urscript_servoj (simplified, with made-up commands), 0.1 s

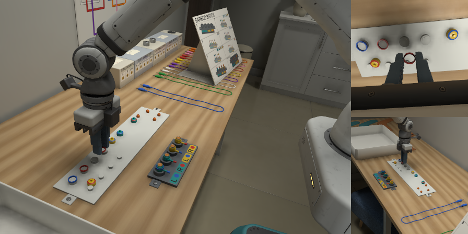R joints -15 50 85 0 44 20, 658 160 55, 0 0 -100, -9 -100 0, 19. Torso joints 439. Base. Camera 375 597 464, 20 -83 -52, -95 -29 10
servoj([-0.2609, 0.8771, 1.4868, -0.0014, 0.7766, 0.3473])
rq_move(210)
set_torso([0.439])
set_base([0.000, 0.000, 0.0000])

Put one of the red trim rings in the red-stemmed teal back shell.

servoj([-0.2506, 0.7686, 1.6761, -0.0015, 0.7000, 0.3374])
rq_move(219)
set_base([0.000, 0.000, 0.0001])
